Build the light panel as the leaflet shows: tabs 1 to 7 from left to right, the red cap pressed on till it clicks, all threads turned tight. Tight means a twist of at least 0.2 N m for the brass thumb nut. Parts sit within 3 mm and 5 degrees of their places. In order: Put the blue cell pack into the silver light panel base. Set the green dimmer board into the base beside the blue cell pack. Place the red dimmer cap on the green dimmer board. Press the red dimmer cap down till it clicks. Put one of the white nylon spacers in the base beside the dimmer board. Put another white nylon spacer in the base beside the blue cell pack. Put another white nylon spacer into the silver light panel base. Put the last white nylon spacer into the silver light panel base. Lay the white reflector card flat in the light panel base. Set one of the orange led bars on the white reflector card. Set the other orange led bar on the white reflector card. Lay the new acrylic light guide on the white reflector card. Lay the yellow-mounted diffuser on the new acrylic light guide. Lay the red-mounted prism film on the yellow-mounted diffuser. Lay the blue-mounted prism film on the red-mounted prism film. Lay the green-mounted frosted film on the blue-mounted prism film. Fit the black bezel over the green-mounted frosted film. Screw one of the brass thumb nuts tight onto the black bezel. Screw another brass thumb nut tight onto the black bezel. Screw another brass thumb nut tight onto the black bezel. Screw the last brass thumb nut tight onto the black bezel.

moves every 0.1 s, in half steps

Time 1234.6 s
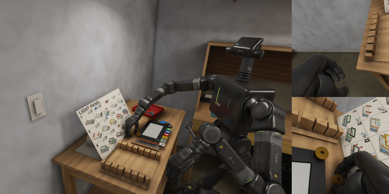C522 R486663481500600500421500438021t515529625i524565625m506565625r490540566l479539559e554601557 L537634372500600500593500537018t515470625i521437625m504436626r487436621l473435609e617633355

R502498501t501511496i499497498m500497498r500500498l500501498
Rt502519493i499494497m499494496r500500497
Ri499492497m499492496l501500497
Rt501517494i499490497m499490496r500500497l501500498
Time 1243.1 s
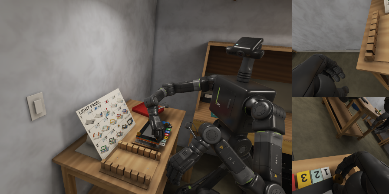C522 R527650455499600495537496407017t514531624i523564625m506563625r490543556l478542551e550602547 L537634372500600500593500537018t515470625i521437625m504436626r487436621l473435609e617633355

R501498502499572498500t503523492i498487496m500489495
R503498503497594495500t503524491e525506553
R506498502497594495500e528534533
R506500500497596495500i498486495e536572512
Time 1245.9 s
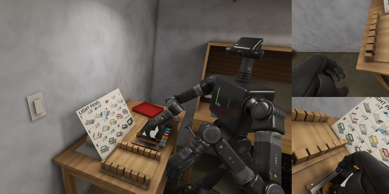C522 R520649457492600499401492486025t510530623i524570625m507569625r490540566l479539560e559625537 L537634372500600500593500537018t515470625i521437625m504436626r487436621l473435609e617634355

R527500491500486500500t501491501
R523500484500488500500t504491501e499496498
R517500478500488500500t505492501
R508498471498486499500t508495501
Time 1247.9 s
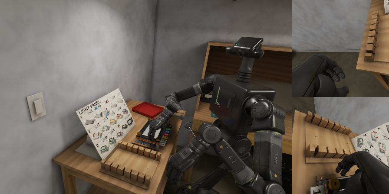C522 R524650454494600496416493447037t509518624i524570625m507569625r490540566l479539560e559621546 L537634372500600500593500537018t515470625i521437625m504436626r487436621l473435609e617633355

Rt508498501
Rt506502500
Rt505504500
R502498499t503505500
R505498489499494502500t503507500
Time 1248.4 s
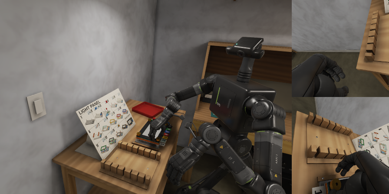C522 R524649454494600496416493446038t515517625i524570625m507569625r490540566l479539560e559621545 L537634372500600500593500537018t515470625i521437625m504436626r487436621l473435609e617633355

R504498478499490502500t502508499
R499498473500488500500t502509499
R490498476500488500500t502510499
R480498482500488500500t501511498e487486494
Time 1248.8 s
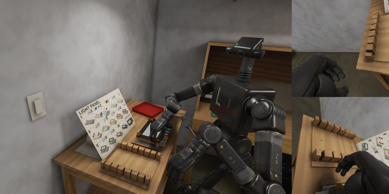C522 R525650449494600496420493440036t518519625i524570625m507569625r490540566l479539560e558621542 L538634372500600500593500537018t515470625i521437625m504436626r487436621l473435609e617633355

R475498491499486502500t499511498
R474498503499486502500t497508498
R478498513500486500500t495504499
R484498520500488500500t496500500
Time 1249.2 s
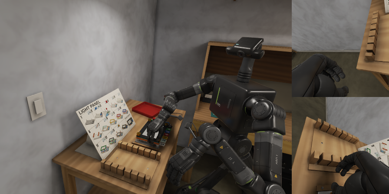C522 R520649448494600495426493433024t519531623i524570625m507569625r490540566l479539560e556618543 L537634371500600500593500537018t515470625i521437625m504436626r487436621l473435609e617633355

R491498525500488500500t495497501
R501498525500488500500t497496501
R510500524500486500500t497493501
R519500520500486500500t497491502
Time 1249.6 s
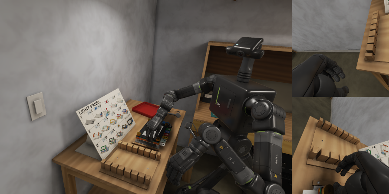C522 R519649452495600495432493427023t514532623i524570625m507569625r490540566l479539560e557617548 L537634371500600500593500537018t515470625i521437625m504436626r487436621l473435609e617633355

R527502514500486500500t499489502
R532502505500486500500t501488502
R532502496500486500500t503489502
R529500485498488499500t506493501
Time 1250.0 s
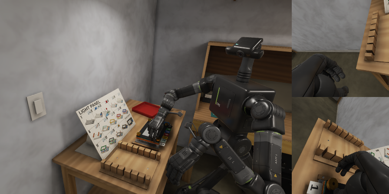C522 R524650453495600495438493422034t509521624i524570625m507569625r490540566l479539560e558617551 L537634372500600500593500537018t515470625i521437625m504436626r487436621l473435609e617633355

R523498477498488499500t507498501
R512498472500486500500t507502500
R501496473500486500500t505505500
R492498477500488500500t504508499
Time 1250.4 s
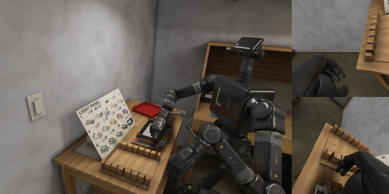C522 R526650449496600494446493416041t517513625i524570625m507569625r490540566l479539560e557617548 L538634372500600500593500537018t515470625i521437625m504436626r487436621l473435609e617633355

R484498483500488500500t501511499
R477498492500486500500t499513499
R475498499500486500500t496512499
R474498511499488502500t494510499
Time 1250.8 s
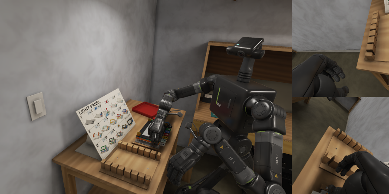C522 R524649446497600494453493412029t523525624i524570625m507569625r490540566l479539560e555615546 L538634371500600500593500537018t515470625i521437625m504436626r487436621l473435609e617633355

R480500521499488502500t492504499
R488500528500486500500t491500499
R500500529500486500500t491496500
R511500528500486500500t493492501
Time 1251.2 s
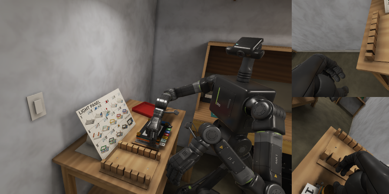C522 R521649450497600493461493408022t514533622i524570625m507569625r490540566l479539560e556613549 L537634372500600500593500537018t515470625i521437625m504436626r487436621l473435609e617633355

R521500522500486500500t497491502
R527500514500488500500t500491502
R527500507500490500500t503490502
R520498501500492500500t505493501
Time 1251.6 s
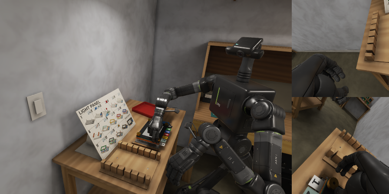C522 R524650453497600493468493405032t507523624i524570625m507569625r490540566l479539560e557613553 L537634372500600500593500537018t515470625i521437625m504436626r487436621l473435609e617633355

Rt507496501
R504498499t508500500
Rt506502500
Rt504504500
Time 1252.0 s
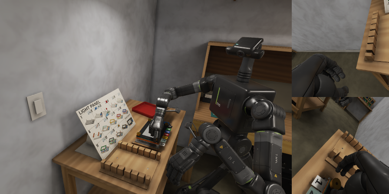C522 R526650453497600493470493405037t515518625i524570625m507569625r490540566l479539560e557613553 L537634372500600500593500537018t515470625i521437625m504436626r487436621l473435609e617633355

Rt503505500
R504498499t502506500
R512498493500496500500t502507499
R519498484500490500500t502508499
R519498476500486500500
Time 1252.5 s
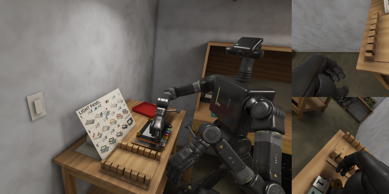C522 R527650452498600493473493404037t515518625i524570625m507569625r490540566l479539560e557613552 L537634372500600500593500537018t515470625i521437625m504436626r487436621l473435609e617633355

R512498472500486500500t502510499
R499496473498486499500t500511498
R487496478498488499500t498511498
R480496484499488502500t496508498
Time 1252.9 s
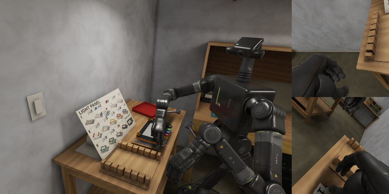C522 R528650447499600493481493402029t520526624i524570625m507569625r490540566l479539560e555613548 L538634372500600500593500537018t515470625i521437625m504436626r487436621l473435609e617633355

R477498494499488502500t495505499e487486486
R476498504500486500500t494501500e491486493
R480498513500486500500t496498501
R486498521500486500500t497496501
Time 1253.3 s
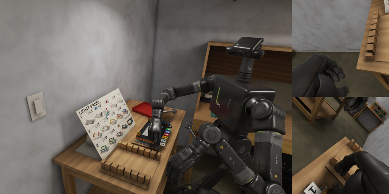C522 R524650446499600493490493401023t515532623i524570625m507569625r490540566l479539560e553611545 L537634371500600500593500537018t515470625i521437625m504436626r487436621l473435609e617633355

R495500526499488502500t498494501
R505498528500488500500t499493501
R513500527500486500500t500492501
R522500525500486500500t502491501
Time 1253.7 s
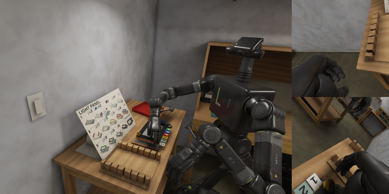C522 R523650450499600493499493400026t511529623i524570625m507569625r490540566l479539560e554610548 L537634371500600500593500537018t515470625i521437625m504436626r487436621l473435609e617633355

R531500517500488500500t504492501
R536498506501488498500t505494501
R535498495501486498500t507497501
R529498485500486500500t506501501
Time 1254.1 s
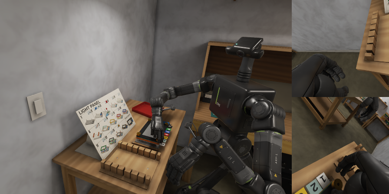C522 R528650453500600493506493400036t513519624i524570625m507569625r490540566l479539560e555611550 L537634372500600500593500537018t515470625i521437625m504436626r487436621l473435609e617633355

R521500477500488500500t504503500
R510498472500488500500t502505500
R499498473500488500500t500505500
R487496478499486502500t497506499
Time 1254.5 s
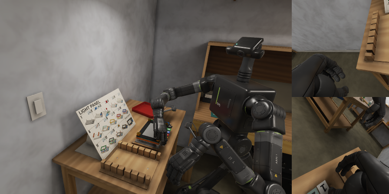C522 R531650447501600493516493402035t521520625i524570625m507569625r490540566l479539560e553611545 L538634372500600500593500537018t515470625i521437625m504436626r487436621l473435609e617633355

R479498486500486500500t495506499
R471498494500488500500t493504499
R467500505500488500500t491501500
R472500517499486502500t491497500
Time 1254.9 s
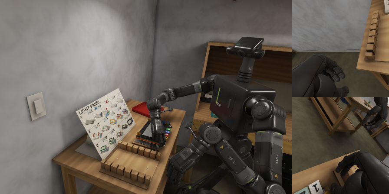C522 R527650445502600493524493403025t518530623i524570625m507569625r490540566l479539560e551611540 L538634371500600500593500537018t515470625i521437625m504436626r487436621l473435609e617633355

R480500528498486501500t493495501
R493498533498488499500t496494501
R502498536502488501500t499495501
R511500536509488505500t503498500
